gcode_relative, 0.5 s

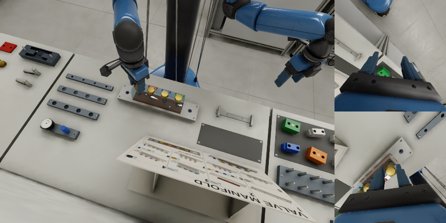R 437 -23 950, 0 0 -100, -54 -84 0, 34. L 248 494 966, 0 0 -100, -57 82 0, 64. Base. Camera 783 180 1534, -43 -11 -90, -30 95 3

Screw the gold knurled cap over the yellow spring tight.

T1 G91 G1 X0.0 Y0.1 Z0.3 A0.0 B0.1 C42.3 S34.1
